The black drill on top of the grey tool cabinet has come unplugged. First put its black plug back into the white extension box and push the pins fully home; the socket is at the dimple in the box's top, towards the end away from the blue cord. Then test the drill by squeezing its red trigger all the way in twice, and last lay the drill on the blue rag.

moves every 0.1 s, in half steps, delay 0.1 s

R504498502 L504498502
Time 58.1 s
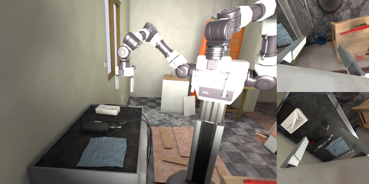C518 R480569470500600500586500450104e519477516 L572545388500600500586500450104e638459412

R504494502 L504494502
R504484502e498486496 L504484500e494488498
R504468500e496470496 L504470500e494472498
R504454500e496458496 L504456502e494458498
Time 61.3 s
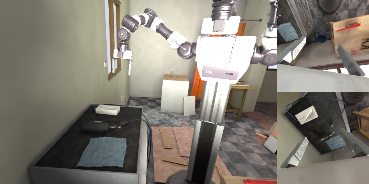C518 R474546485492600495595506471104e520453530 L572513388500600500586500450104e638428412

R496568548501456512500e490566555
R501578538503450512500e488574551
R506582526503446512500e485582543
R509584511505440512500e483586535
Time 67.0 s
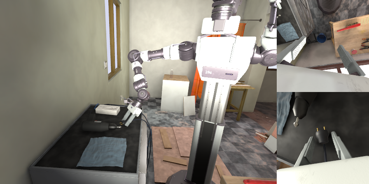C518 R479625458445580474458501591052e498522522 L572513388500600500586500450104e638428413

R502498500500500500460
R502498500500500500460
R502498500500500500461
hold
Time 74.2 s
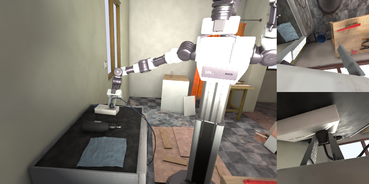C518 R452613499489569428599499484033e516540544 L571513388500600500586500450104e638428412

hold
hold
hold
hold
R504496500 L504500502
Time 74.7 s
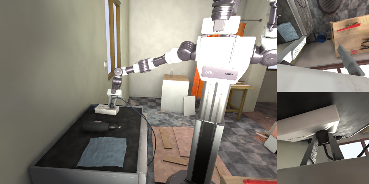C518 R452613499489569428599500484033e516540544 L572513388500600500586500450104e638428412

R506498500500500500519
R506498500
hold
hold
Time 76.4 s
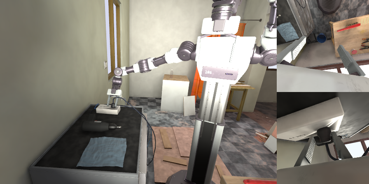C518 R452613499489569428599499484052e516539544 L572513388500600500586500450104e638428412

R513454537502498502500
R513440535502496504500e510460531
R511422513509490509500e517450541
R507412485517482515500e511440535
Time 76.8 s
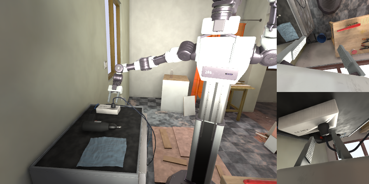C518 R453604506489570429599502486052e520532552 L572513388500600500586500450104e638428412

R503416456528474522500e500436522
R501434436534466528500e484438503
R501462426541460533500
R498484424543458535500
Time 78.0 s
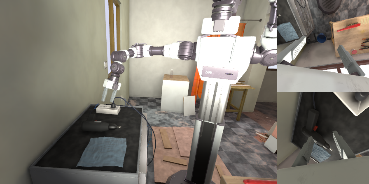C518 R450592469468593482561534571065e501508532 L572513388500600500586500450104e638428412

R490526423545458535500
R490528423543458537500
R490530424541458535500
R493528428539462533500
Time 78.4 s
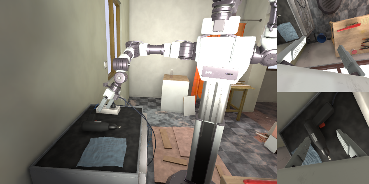C518 R447598453449586498530520593084e492506507 L572513388500600500586500450104e638428413

R496520442530470526500
R497512460521478518500e501524434
R499504482511488509500e502518472
hold
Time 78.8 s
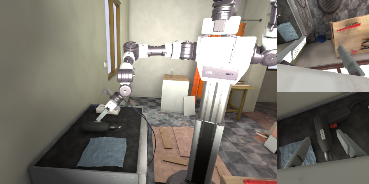C518 R445603441434575503506502600084e491509487 L572513388500600500586500450104e638428413

hold
hold
hold
hold
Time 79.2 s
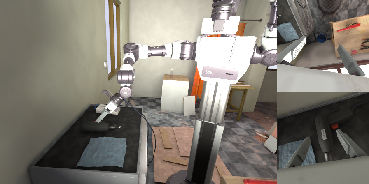C518 R445603440433574502504500600084e491510486 L572513389500600500586500450104e638427413

hold
R502498500
hold
R502498502
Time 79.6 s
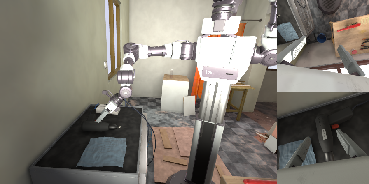C518 R445603440433574502504500600084e491510486 L572513388500600500586500450104e638428412

hold
hold
hold
R500512502
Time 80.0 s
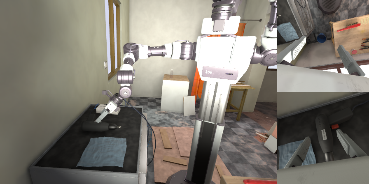C518 R445603440433574502504500600084e491510486 L572513388500600500586500450104e638428413

R496530502
R494544502
R494548502
R494550502500502500500
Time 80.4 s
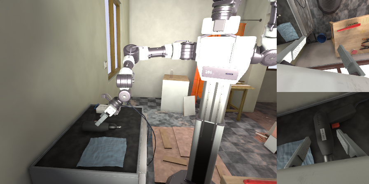C518 R443611440433574503504500600084e492514484 L572513388500600500586500450104e638428413

R494550502
R494544502
R496536502
R498520502
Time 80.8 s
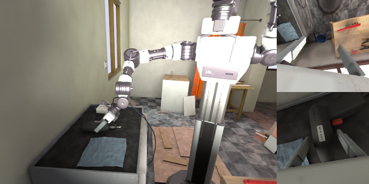C518 R442620440433574504505500600084e493519481 L572513388500600500586500450104e638428413

hold
R504498502
R504498502500500500460
R504496502500500500460
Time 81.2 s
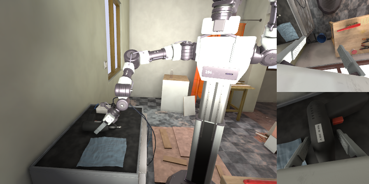C518 R441622441433574503505500600082e493521480 L572513388500600500586500450104e638427413

R504496500500500500460
R504496500500500500460
R502498500500500500460
R502498502500500500490
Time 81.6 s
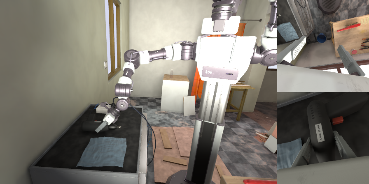C518 R441622441433574503505500600061e493521480 L572513388500600500586500450104e638428413

R502498502500500500490
R502498502500500500490
hold
hold
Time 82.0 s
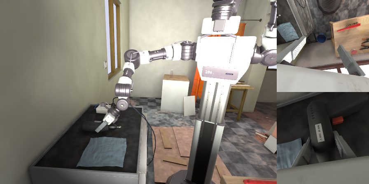C518 R441622441433574503505500600061e493521480 L572513388500600500586500450104e638428413

hold
hold
hold
Re501518516
Re502528526
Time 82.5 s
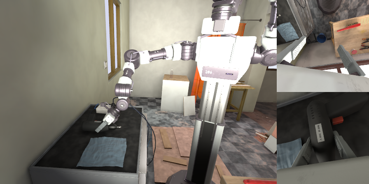C518 R441622441433574503505500600061e493521480 L572513388500600500586500450104e638428413

Re504536530
Re506536528
Re508538527
Re508534523
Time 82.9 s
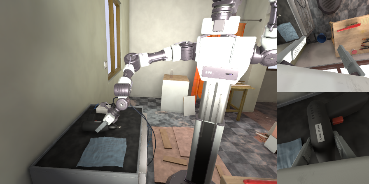C518 R441622441433574503505500600061e493527486 L572513388500600500586500450104e638428413

Re510536521
Re510534521
Re511534519
Re511532517
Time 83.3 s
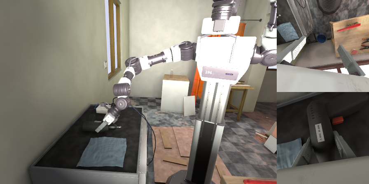C518 R442622441433574503504500600061e495533492 L572513388500600500586500450104e638428413

R502498500500500500500e513534517
Re515538517
Re515536517
Re517538515
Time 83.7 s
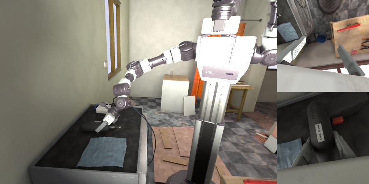C518 R442622440433574503504500600061e498541497 L572513388500600500586500450104e638428413

Re517536515
Re519536513
R502498502e521538511
Re523538510
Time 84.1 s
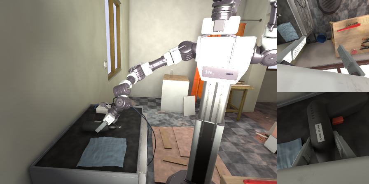C518 R442622440433574503504499600061e502548500 L572513388500600500586500450104e638428412

Re523540510
Re525540508
Re527540506
Re528538504
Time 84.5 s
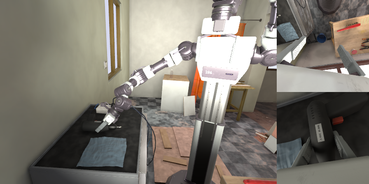C518 R442622440433574503504499600061e506554503 L572513388500600500586500450104e638428413

Re528538502
R502494502e526534500 L504500502500500500480
R502478502e518524499
R504458502e512514495
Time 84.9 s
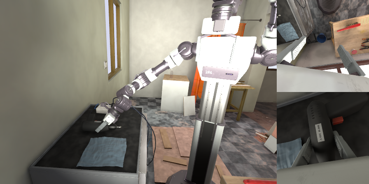C518 R442622440433574503504499600061e512562505 L572513388500600500586500450100e638428413

R510430497500498502500e510512493
R523412492503490508500
R549408484507480510500
R567424479509470511500 L508500501500498502500
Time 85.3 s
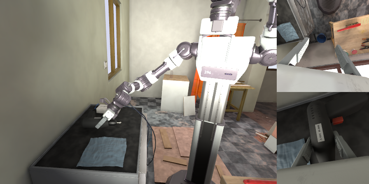C518 R443614441435576501502500600061e515566505 L571514388501600500586499450084e639428413

R578450474511464513500 L496518504504488504500
R576470474511462513500 L479540510510476505500
R578480472513460511500 L459568515519460507500
R580480470513458511500 L441590520525446508500
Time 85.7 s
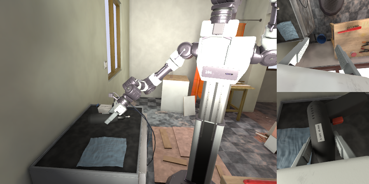C518 R456606437432573491480494598061e521571507 L570517389499600503590503457084e637430409

R582478470511460513500 L433606521529436510500
R584476472511460515500 L432610523531430514500
R588476473509458513500 L430612523531428514500
R590474473509456513500 L430612525531428514500
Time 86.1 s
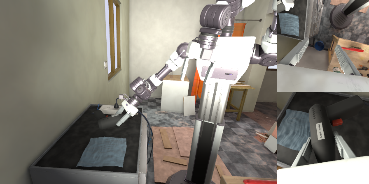C518 R471606432433571478456485588061e524573511 L556537393488597519599513498084e630444390

R588472473509456513500 L426612524529428514500
R586474474511458515500e427424519 L423610522529428514500
R586474472509458513500e416412508 L423610518531428514500
R586474474509458513500e415410492 L421606516531430514500
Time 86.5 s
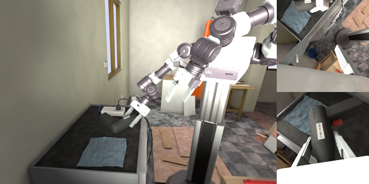C518 R488606427437570465434477572061e520567516 L540560397468591528586515548084e623467375

R588474473509456511500e430428471 L419590520527434514500
R588474475509458513500e445444460 L417570522523440512500
R583474478509462511500e467472458 L420544524521450511500
R575476480507466512500e488500469 L426526526517460509500
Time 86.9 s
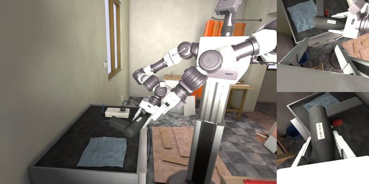C518 R504605422445570454419469549061e507553513 L523579400449582526555507584084e616490371

R561474483503472510500e496510478 L437512523513470507500
R545476487501480508500e497512486 L453508517508478505500
R523478492e497506490 L475500508
R514478495498496506500e495504492
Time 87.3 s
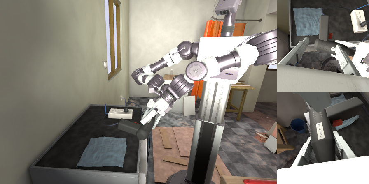C518 R515605420453571447412464531061e507553509 L509583405440577521533500594084e608500376

Re496502494
L506496502500500502500
hold
R508480497496498506500
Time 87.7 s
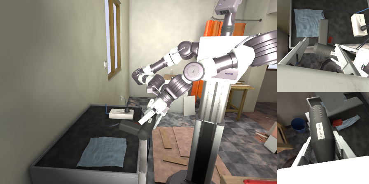C518 R515605420453571447412464531061e507553509 L508583404439577521533500594084e608500376

R508480497495498508500
Re497502490
hold
hold
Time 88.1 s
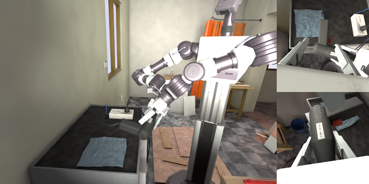C518 R516604419452570447412463531061e507554507 L508583405439577521533500594084e608501376

hold
hold
hold
hold
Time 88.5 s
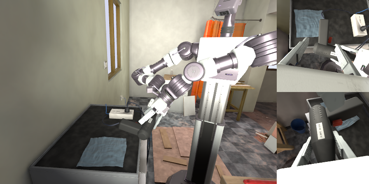C518 R515605420452570447412463531061e506554509 L508583405439577521533500594084e608501376

L508496501
hold
L510494503
hold
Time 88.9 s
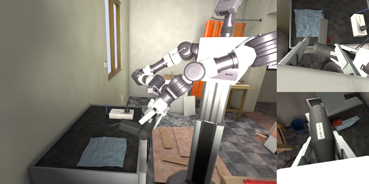C518 R515605419452570447412463531061e506554508 L508583405439577521533500594084e608501376

hold
hold
L496510504
L486522507
L477534512
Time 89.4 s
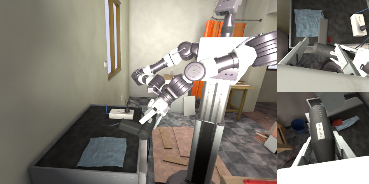C518 R516605419452569447412463531061e506554508 L508584405439577521533500594084e607502377

L473536514500502498500
L475538514
L477534512
L479532512
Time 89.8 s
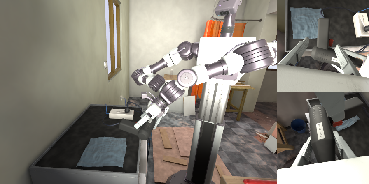C518 R515605419452569447412463531061e506554508 L502592407441577522534499594084e601510383

L481530509
L483528509e479548538
Re500496498 L485522509e482540533
L492514505e488526527
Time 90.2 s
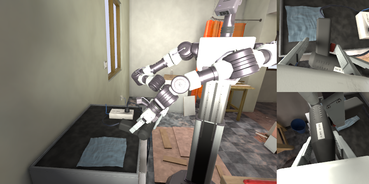C518 R515605419452570447412463531061e506554507 L497598409441577522534499594084e598515388

Re500498502 Le491510515
R510476499496498506500
hold
hold
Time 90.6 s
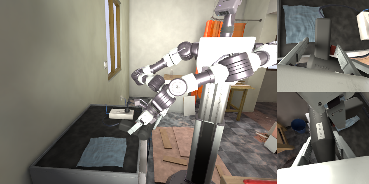C518 R515605419452570446412463530061e506554508 L496600410441577522534499594084e597518390

hold
L504496500498498502460
L504496500498498502460
L504496498500500502460
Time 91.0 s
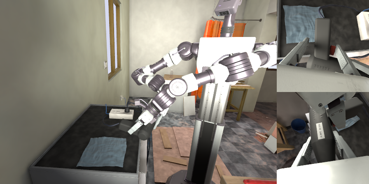C518 R515604419452570446412463530061e506554508 L496600410440577522534499594080e597518390

L506496496500500500460
L506496494498498500460
L506494494498498500490
L506494496498498502490
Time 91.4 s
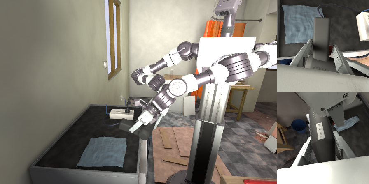C518 R516604419452569446412463530061e506554508 L496600410441577523534498594060e597518390

L506494496498500502490
L506496494498500502490
hold
hold
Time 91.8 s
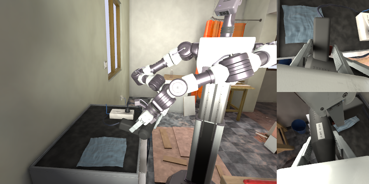C518 R516604419452569446412463530061e506554508 L496600410440577523534498594059e597518390

hold
L506494496496498500517
hold
L503496492
